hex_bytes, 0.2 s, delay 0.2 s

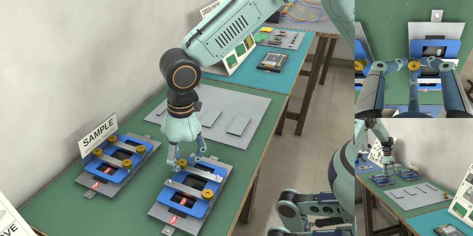R 0 498 546, 1 100 0, 53 0 -85, 31, tips 0 -23 146, 20 12 147, -21 11 147. Base. Camera 554, -1 56 83, 100 2 0

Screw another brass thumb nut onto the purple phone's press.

800800800805804292C76800800800800800800800800800800800800
